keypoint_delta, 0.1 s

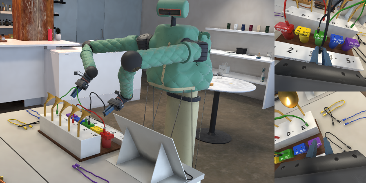R -410 563 2000, -54 76 -35, -53 1 85, 23. L -171 639 1891, -64 49 -59, -67 1 74, 13. Base. Camera 780, 2 25 97, 100 -6 0

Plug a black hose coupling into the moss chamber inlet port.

R500500500500501500500501500 L489515488508501492492501510
